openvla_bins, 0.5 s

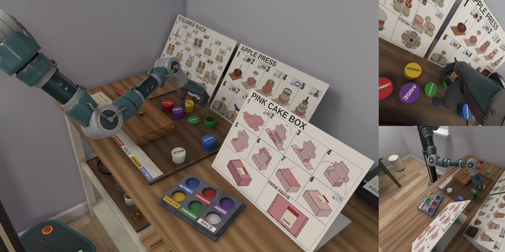R 14 -79 1315, 0 80 59, 92 -24 32, 61, tips 15 9 124, 24 84 125, 6 85 125, -10 40 66, -21 39 60. Base. Camera 812, 1 -80 -60

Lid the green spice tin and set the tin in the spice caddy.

128 159 151 128 128 128 162 128 128 128 128 128 128 128 128 128 128 128 128 128 128 128 128 128 128
